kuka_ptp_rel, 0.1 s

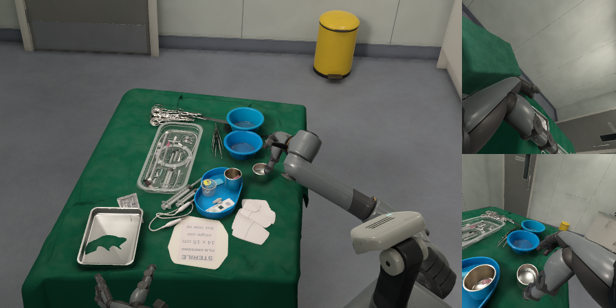R joints 32 52 -15 100 23 -80 80, 692 -381 89, 39 17 -91, 65 -75 14, 79, tips 17 -1 124, 28 94 125, 6 94 125, -17 95 121. L joints -8 50 -8 143 -7 -51 159, 538 241 183, 80 -60 4, -59 -76 28, 96, tips 17 13 122, 29 -106 123, 6 -107 125, -18 -107 121. Torso joints 528. Camera -238 701 1249, 55 -55 -63, -69 -73 3

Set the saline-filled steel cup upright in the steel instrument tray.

R: PTP_REL {A1 -0.36, A2 -0.81, A3 -0.79, A4 -1.24, A5 -1.07, A6 1.52, A7 0.33}
R: GRIP(78.8)
